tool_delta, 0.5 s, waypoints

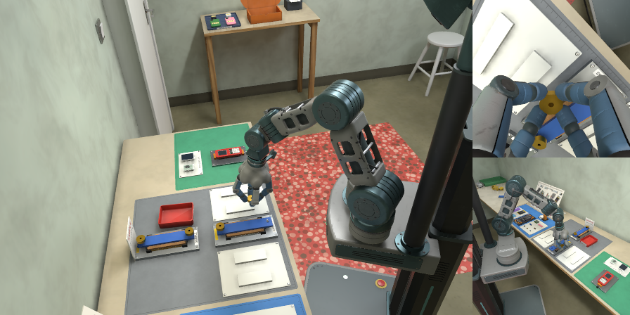R -19 916 934, -14 99 2, 9 4 -100, 22, tips 0 -20 157, 20 0 157, 0 21 157, -21 0 157. Base. Camera 1004, -5 62 78, 100 8 0

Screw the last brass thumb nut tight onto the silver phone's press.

R542563506490514419485t500511495i484502492m499484492r516502492 B500500500
